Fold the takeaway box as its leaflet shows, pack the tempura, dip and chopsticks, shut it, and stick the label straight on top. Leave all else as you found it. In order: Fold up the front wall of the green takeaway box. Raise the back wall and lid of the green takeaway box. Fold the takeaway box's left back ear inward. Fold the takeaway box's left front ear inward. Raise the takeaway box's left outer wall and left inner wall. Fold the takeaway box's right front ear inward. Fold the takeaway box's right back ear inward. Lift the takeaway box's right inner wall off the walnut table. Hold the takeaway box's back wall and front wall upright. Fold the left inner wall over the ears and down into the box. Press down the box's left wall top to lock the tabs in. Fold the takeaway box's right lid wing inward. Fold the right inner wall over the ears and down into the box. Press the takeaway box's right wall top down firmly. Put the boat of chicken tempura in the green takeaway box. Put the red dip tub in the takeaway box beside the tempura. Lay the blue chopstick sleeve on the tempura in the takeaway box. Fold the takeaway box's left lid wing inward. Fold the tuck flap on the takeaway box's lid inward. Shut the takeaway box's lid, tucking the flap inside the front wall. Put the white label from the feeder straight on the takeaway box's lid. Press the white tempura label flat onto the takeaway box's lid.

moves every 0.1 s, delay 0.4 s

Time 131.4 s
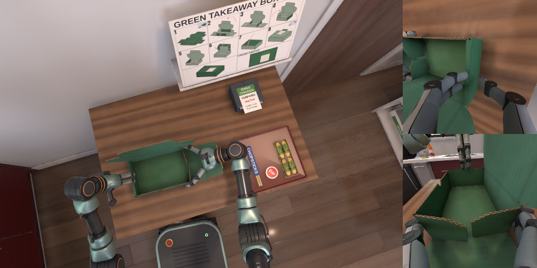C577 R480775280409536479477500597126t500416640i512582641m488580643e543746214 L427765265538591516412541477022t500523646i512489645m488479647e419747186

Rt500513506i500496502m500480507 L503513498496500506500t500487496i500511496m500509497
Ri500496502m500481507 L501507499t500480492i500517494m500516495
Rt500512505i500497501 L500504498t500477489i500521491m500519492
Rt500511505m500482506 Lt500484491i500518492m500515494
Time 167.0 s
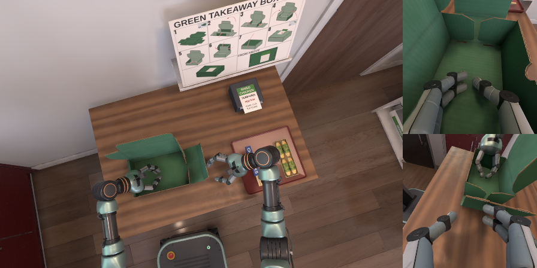C577 R510762273427566483456474586047t500467645i512532647m488531646e559737205 L452780270566570528537502407008t500513645i512488647m488488646e426743176

R488498501512490503500i500500501
R488498502512489502500
R487498502512489501500 Lm500471507
R487499502512489501500
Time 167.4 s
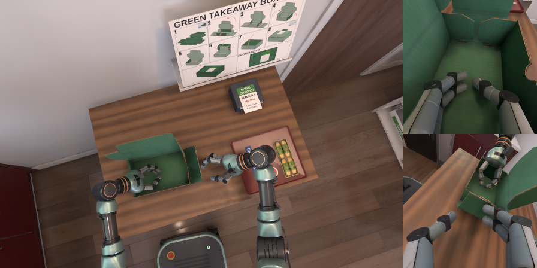C577 R505759273426565483446457572046t500467645i512531646m488531646e557737206 L452780270566570528537502407008t500513645i512488647m488488646e426743176

R487499502512489501500
R487500503511490500500i500501500
R487500503511490500500
R487501503512489501500
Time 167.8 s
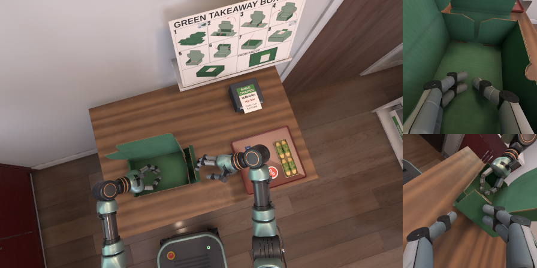C577 R500758273427566483437444554046t500467645i512531647m488531646e553737206 L452780270566570528537502407008t500513645i512488647m488488646e426743176

R487501503512489501500 Lm500472507
R486502502512489500500
R485503502512489499500
R484503502511489499500
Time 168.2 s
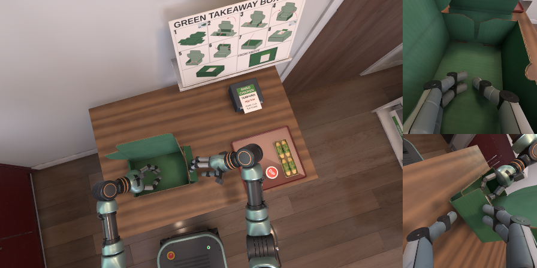C577 R495757273429568483431435532046t500467645i512531646m488531646e548737207 L452780270566570528537502407008t500513645i512488647m488488646e426743176

R484505502511489498500i500501501
R484506501511490496500
R485507501509491492500
R486506501508493491500i500502501
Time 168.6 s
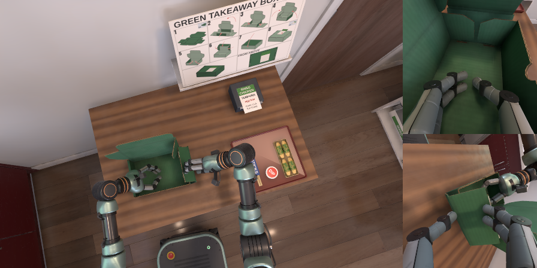C577 R490758274431571484428431508046t500467645i512531646m488531646e543737208 L452780270566570528537502407008t500513645i512488647m488488646e426743176

R491505501504496494500i500501501 Lm500473507
hold
hold
R499503502500501499500i500499500
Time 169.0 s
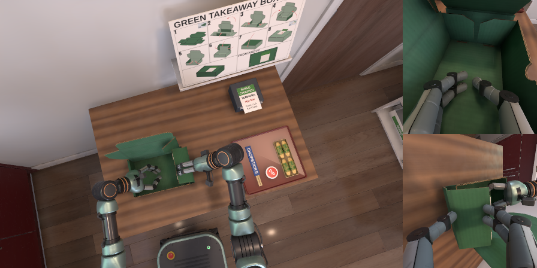C577 R484759274439578486423437487047t500467645i512532647m488531646e535736208 L452780270566570528538502407008t500513645i512488647m488488646e426743176

R495507501502500493500i500498500
R492511500504499488500
R491515500504499485500t500498501i500497500
R492519501503500484500t500495502i500497500 Lm500474507
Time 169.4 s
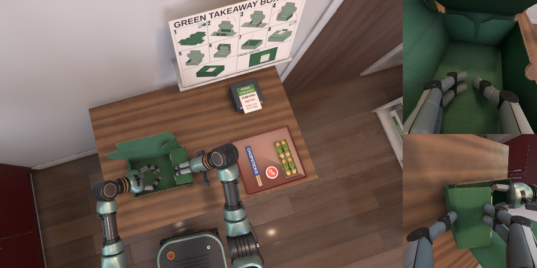C577 R483760274442580486422440483047t500468645i512534647m488531646e532736208 L452780270566570528537502407008t500513645i512488647m488488646e426743176

R495526502503501484500t500491503
R497532502502501486500t500491503i500495499m500498500
R496536502500500491500t500488505i500494499 Lm500476506
R494538501499500496500t500489506i500494499m500496500
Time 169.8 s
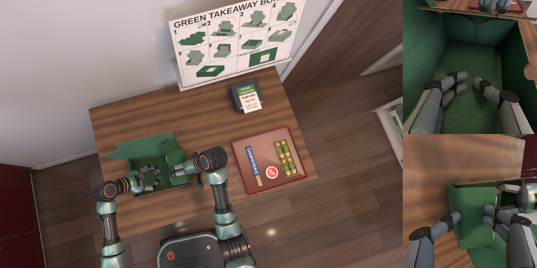C577 R480762273457590491413456479039t500476643i512533647m488531646e525735207 L452780270566570528538502407008t500513645i512488647m488487647e426742176

R493541501t500488508i500494500m500496500 Lm500479505
R492544500t500489510m500496500 Lm500480505
R497504507499500500500t500484511m500495500 L498505507499500500500m500481505
Rt500483512m500495500 Lm500483505
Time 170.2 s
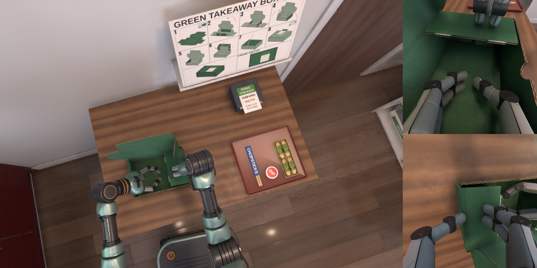C577 R481765274474596496406474478028t500485637i512531647m488530646e517733205 L452779269565570529538503407010t500513645i512488647m488484648e426742176

Ri500494500m500496500 Lm500486503
Rt500492506i500498500m500499500
Rt500493505i500499499 Lm500493501
Rt500501502i500493498m500493498 Lm500496500
